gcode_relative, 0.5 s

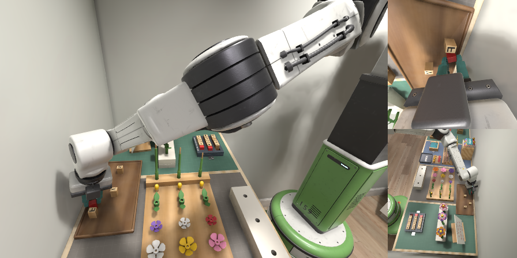R 916 -128 35, 17 -22 -96, 98 17 13, 22. Base. Camera 798 305 508, -35 -79 -49, -93 36 8

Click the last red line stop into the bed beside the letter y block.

G91 G1 X-0.2 Y0.1 Z11.6 A0.0 B0.0 C0.0 S9.3
